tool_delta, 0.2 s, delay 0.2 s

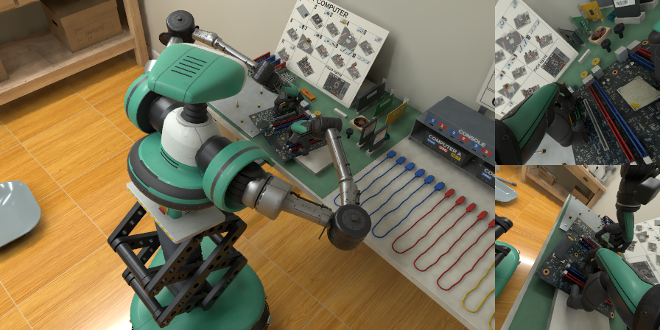R 159 1091 1073, -4 100 5, -47 -6 88, 20, tips 17 23 106, 17 71 108, 6 44 74, -10 40 66, -22 39 59. L 136 1081 1253, -4 100 5, -89 -1 -46, 23, tips 16 -20 106, 16 -74 108, 6 -44 74, -10 -40 66, -21 -39 60. Base. Camera 1964, -1 74 67, 100 1 0

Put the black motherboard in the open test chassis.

R500500502500500500498t500502500i500497500m500500499r500500500l500500500 L500500502500500500497t500497500i500503500m500500500r500500500l500500500 B500500500
